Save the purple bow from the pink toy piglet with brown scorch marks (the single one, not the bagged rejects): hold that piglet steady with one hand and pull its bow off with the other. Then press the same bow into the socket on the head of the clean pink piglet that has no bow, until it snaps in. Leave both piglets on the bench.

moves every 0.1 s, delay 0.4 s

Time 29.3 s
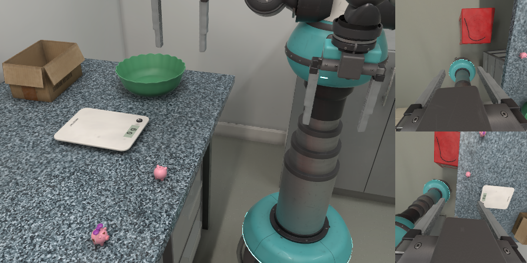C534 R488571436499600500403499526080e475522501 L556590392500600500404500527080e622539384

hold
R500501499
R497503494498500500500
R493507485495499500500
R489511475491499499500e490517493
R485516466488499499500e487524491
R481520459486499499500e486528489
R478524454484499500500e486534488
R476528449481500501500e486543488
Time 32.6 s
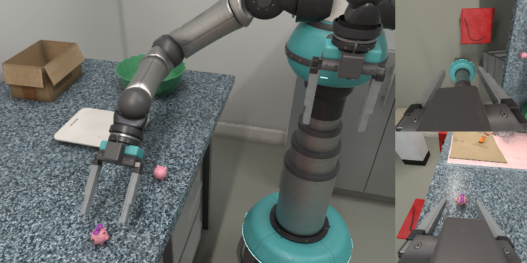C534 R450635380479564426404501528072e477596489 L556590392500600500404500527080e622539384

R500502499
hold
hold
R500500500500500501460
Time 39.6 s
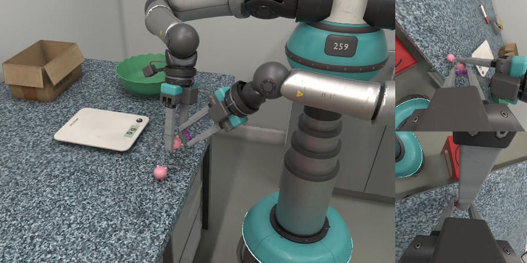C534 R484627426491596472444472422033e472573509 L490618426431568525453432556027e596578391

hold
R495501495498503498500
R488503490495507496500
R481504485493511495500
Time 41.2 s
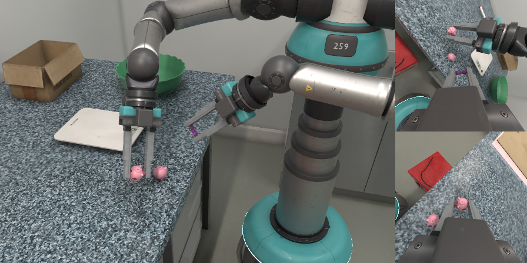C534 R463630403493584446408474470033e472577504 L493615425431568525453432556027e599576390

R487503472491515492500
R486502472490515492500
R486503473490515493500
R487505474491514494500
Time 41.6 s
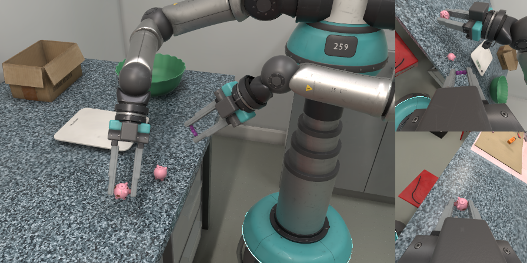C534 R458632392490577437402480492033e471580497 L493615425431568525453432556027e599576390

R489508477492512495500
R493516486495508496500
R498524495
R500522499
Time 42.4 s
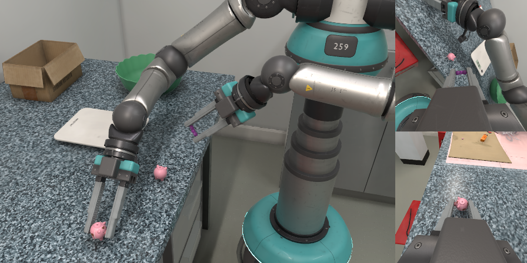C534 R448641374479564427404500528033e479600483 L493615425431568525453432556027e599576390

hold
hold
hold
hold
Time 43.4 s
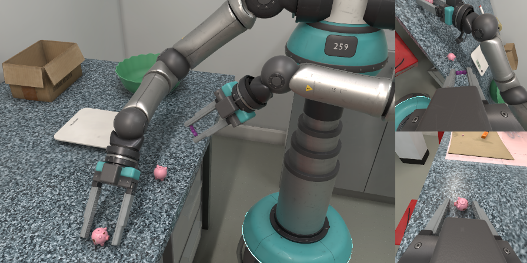C534 R448644374478564427404500528056e481601483 L493615425431568525453432556027e599576390

R507478519500489500500
R509493521500484500500
R509501521500482499500
R508502521500482499500
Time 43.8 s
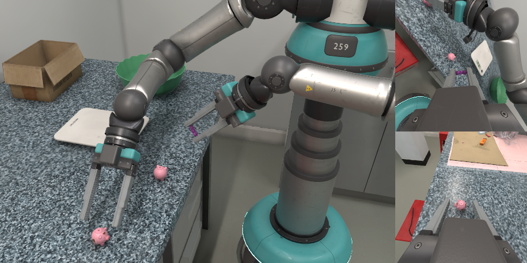C534 R449632377480564426403500526056e478597487 L493615425431568525453432556027e599576390

R509502522500483500500
R510502523500482500500
R510502522500482500500
R510502522499482500500
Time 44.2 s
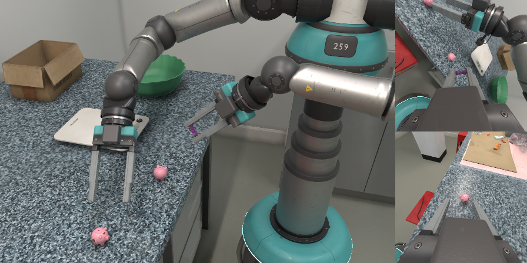C534 R453629386498565424400500503056e472585496 L493615425431568525453432556027e599576390

R510502523500482500500
R510502523500482500500
R510502523500482500500
R510502523500482499500
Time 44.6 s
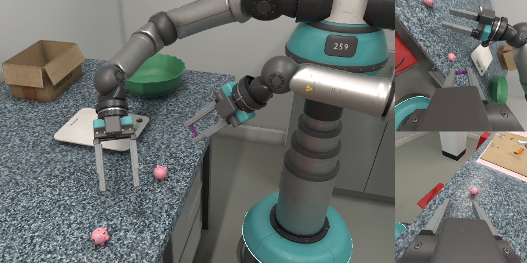C534 R458630396517565426403500477056e474584502 L493615425431568525453432556027e599576390

R509501523500481499500
R509502523500482500500
R509502524500482500500
R509501525500482500500
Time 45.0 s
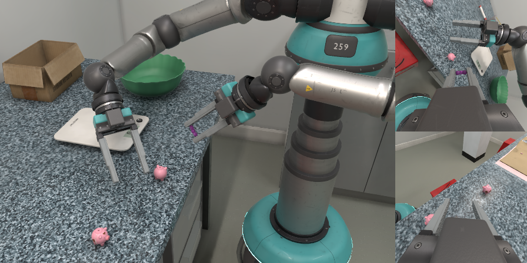C534 R462631406537564433412500452056e476586504 L493615425431568525453432556027e599576390

R508501524500483500500
R508502522500484500500
R506502517501487500500e495493495
R504501512501491500500e496493497
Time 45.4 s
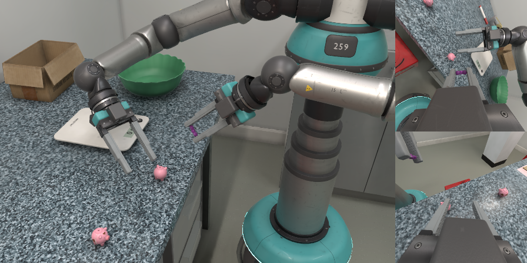C534 R466631416554564445428500430056e475586503 L493615425431568525453432556027e599576390

R502500507500495500500
hold
hold
hold
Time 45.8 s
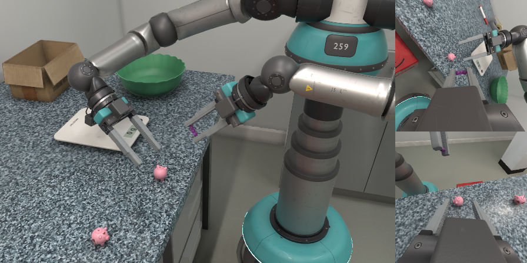C534 R469632425564564458445500417056e474584502 L493615425431568525453432556027e599576390

hold
R506510497
R512519494
R514522493
R512520493
R509516494
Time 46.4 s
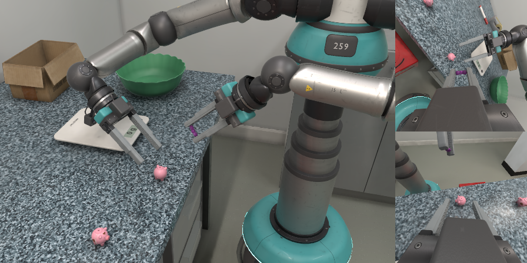C534 R469632426565564459447500415056e473584501 L493615425431568525453432556027e599576390

R507511496
R504507498
hold
hold
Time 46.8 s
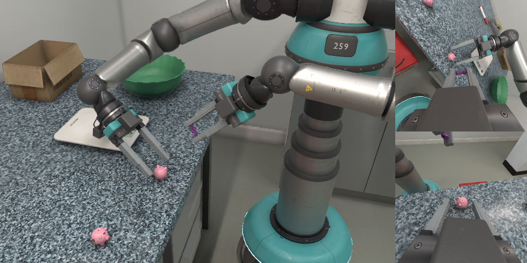C534 R474640424565564459447500415056e475588500 L493615425431568525453432556027e599576390

hold
R500499500500500500460
R500499500500499500460
R500500500500499500460
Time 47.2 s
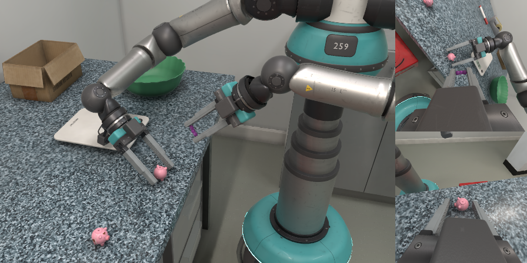C534 R476644422565564459447500415056e476590500 L493615425431568525453432556027e599576390

R500500500500500500460
R500500500500501500466
hold
hold
hold
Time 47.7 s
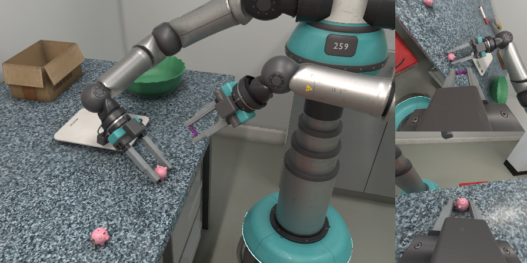C534 R476644422565564460448500415034e476590499 L493615425431568525453432556027e599576390

R500488500
R500477501501500501500
R501477502502501506500e495481513
R503483502503502511500
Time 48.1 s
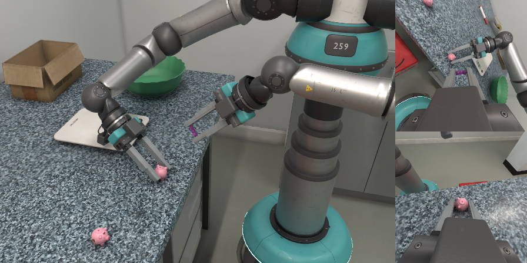C534 R476644422565564459447500415033e476590500 L493615425431568525453432556027e599576390

R505488502504503514500
R506493502504503516500
R506494503504503517500
R505494503504504517500
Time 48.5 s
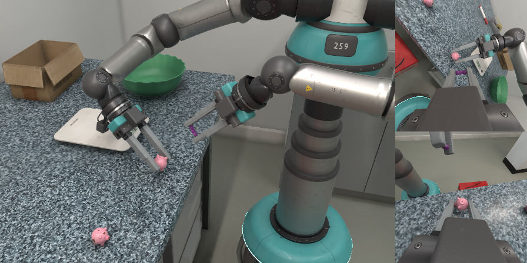C534 R477636422560569460446498416033e475586503 L493615425431568525453432556027e599576390

R505494503504504517500
R505494503504503517500
R506493503505503517500
R506493503505504517500
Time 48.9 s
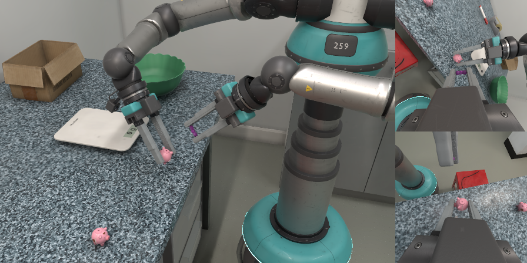C534 R479632424540584462444490418033e476581510 L493615425431568525453432556027e599576390

R505493503504504516500
R505494504504503515500
R504495503503502512500e494495491
R503496501502502509500e495498492
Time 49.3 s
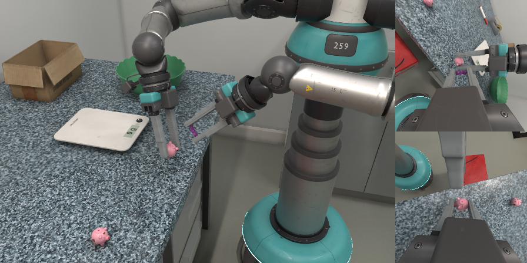C534 R482630425515593467443481420033e476578513 L493615425431568525453432556027e599576390

Re498501494
hold
R499500501500500500500
hold
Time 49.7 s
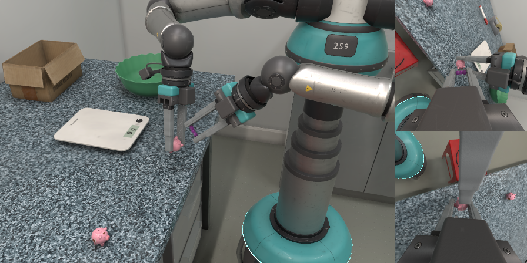C534 R484627426494596471444473422033e474574510 L493615425431568525453432556027e599576390

R500500500
hold
hold
hold
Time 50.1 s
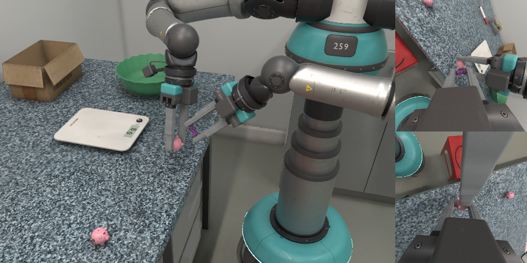C534 R484627426492596472444472422033e473575509 L493615425431568525453432556027e599576390

L496504501502498500500
L492509503505495499500
L490511505506494498500
L489511504505495498500
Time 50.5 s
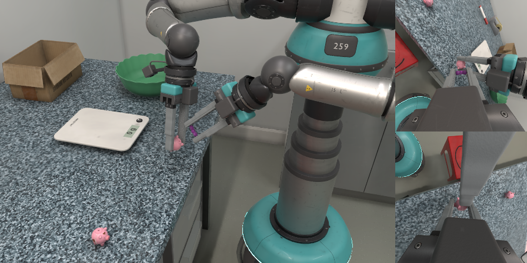C534 R484627426492596472444472422033e473575509 L493615425431568525453432556027e599576390

L489511504503497499500
L490510503501498500500
L493507502
L496504501
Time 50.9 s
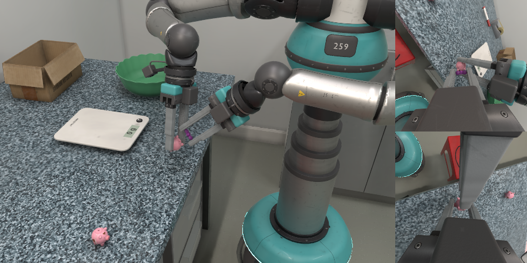C534 R484627426492596472444472422033e473575509 L490618426431568525448430548027e596579392

L498502501
L498502501
L498503502
R501500500500500500500 L498503502
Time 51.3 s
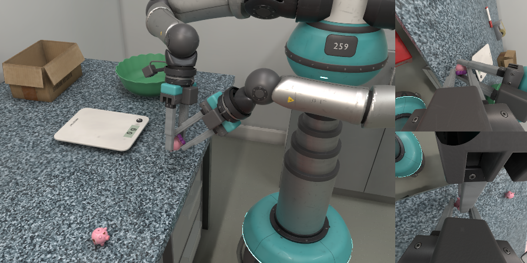C534 R484627426492596472444472422033e473575509 L486622427431568524446429546027e593581394

R502499499
hold
hold
L499500500
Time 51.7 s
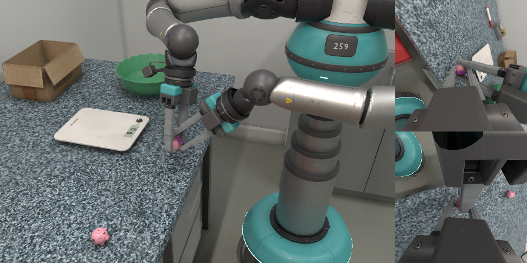C534 R483627426491596472444472422033e473575509 L485623428431568524446429546027e592582395

L500499499
L501500500
hold
R501499500 L500501502
L499500502
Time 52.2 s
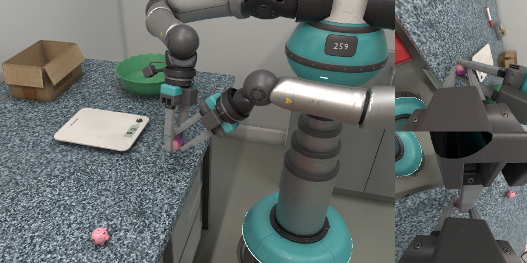C534 R483627426491596473444472422033e473575509 L485623428431568524446429546027e592582395

L498499501
L498499500
L499501499
L500502499
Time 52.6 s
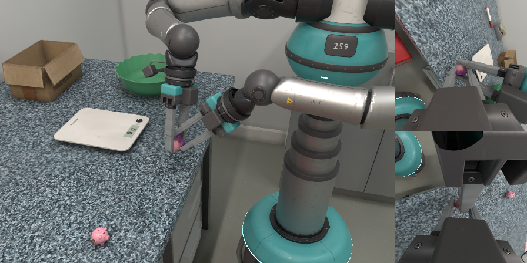C534 R484627426491596472444472422033e473575509 L486623427431568524446429546027e592582395

L500502501
L500501503
L499499503
L498498501
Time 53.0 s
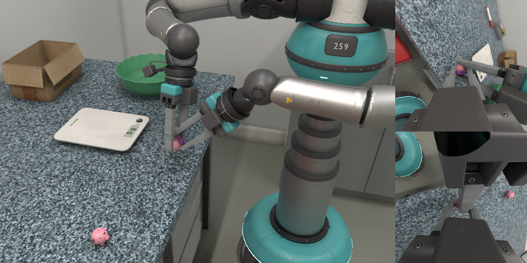C534 R483627426491596472444472422033e473575509 L486622427431568524446429546027e592582395

L498499500
L498501500
hold
hold
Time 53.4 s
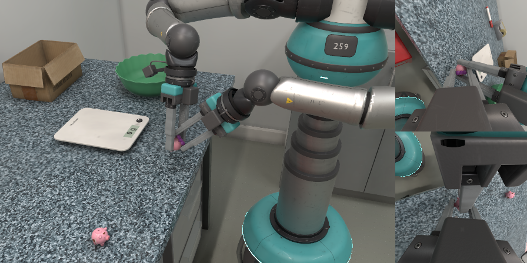C534 R484627426491596472444472422033e473575509 L486623428431568524446429546027e592582395

hold
L497504501
L494507502
L493508502
